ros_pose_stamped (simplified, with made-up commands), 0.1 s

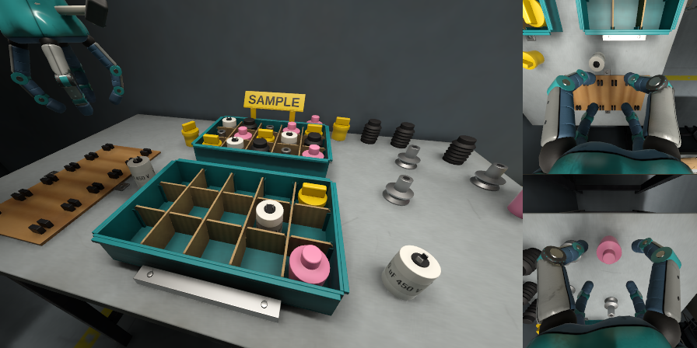R 529 -410 104, 0 0 -100, -72 69 0, 80, tips 0 -47 123, 47 0 123, 0 47 123, -47 0 123. L 391 362 198, 0 0 -100, -69 -72 -1, 56, tips 0 35 123, 35 0 123, 0 -35 123, -34 0 123. Base. Head 14 37. Camera 161 22 284, 78 20 -60, 25 -97 0
right_pose: {position: {x: 0.5290, y: -0.4097, z: 0.1038}, orientation: {x: 0.393, y: -0.919, z: -0.002, w: 0.002}}
right_gripper: {position: 0.0800}
right_thumb: {thumb_x: 0.0000, thumb_y: -0.0468, thumb_z: 0.1230}
right_index: {index_x: 0.0468, index_y: 0.0000, index_z: 0.1234}
right_middle: {middle_x: 0.0000, middle_y: 0.0466, middle_z: 0.1230}
right_ring: {ring_x: -0.0474, ring_y: 0.0000, ring_z: 0.1235}
left_pose: {position: {x: 0.3912, y: 0.3619, z: 0.1976}, orientation: {x: -0.928, y: 0.373, z: -0.002, w: 0.003}}
left_gripper: {position: 0.0560}
left_thumb: {thumb_x: 0.0000, thumb_y: 0.0348, thumb_z: 0.1235}
left_index: {index_x: 0.0347, index_y: 0.0000, index_z: 0.1231}
left_middle: {middle_x: 0.0000, middle_y: -0.0347, middle_z: 0.1231}
left_ring: {ring_x: -0.0345, ring_y: 0.0000, ring_z: 0.1233}
base: {forward: 0.0000, left: 0.0000, turn_left: 0.000}
head: {pan: 0.251, tilt: 0.641}

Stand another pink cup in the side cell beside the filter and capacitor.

right_pose: {position: {x: 0.5291, y: -0.4110, z: 0.1014}, orientation: {x: 0.393, y: -0.920, z: 0.000, w: 0.002}}
right_gripper: {position: 0.0810}
right_thumb: {thumb_x: 0.0000, thumb_y: -0.0476, thumb_z: 0.1236}
right_index: {index_x: 0.0472, index_y: 0.0000, index_z: 0.1234}
right_middle: {middle_x: 0.0000, middle_y: 0.0470, middle_z: 0.1230}
right_ring: {ring_x: -0.0477, ring_y: 0.0000, ring_z: 0.1235}
left_pose: {position: {x: 0.3910, y: 0.3621, z: 0.1977}, orientation: {x: -0.928, y: 0.373, z: -0.002, w: 0.003}}
left_gripper: {position: 0.0558}
left_thumb: {thumb_x: 0.0000, thumb_y: 0.0342, thumb_z: 0.1229}
left_index: {index_x: 0.0349, index_y: 0.0000, index_z: 0.1226}
left_middle: {middle_x: 0.0000, middle_y: -0.0348, middle_z: 0.1230}
left_ring: {ring_x: -0.0347, ring_y: 0.0000, ring_z: 0.1228}
